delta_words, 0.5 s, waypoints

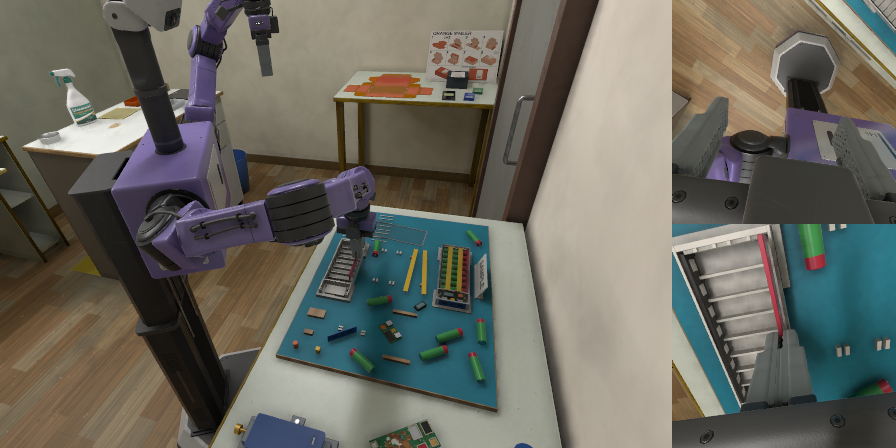R 26 653 760, 0 100 -1, 96 -1 -29, 2. L -197 229 1033, 0 100 0, 19 0 -98, 94. Base. Camera 723, -3 59 81, 100 5 0

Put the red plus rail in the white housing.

R right 1 down 8 tipaway 1 close 2 L right 0 tipaway 0 B500500500
